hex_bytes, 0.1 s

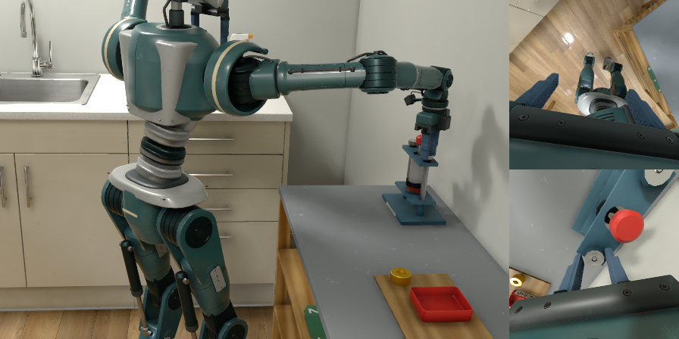R 498 603 1754, 0 100 -1, 64 0 77, 36. L -119 355 1991, 0 100 0, 72 0 -69, 110. Base. Camera 1626, 1 36 93, 100 -4 0

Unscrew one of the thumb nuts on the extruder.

8007FF8007F47FFADFAD2800800800800800800000800800800
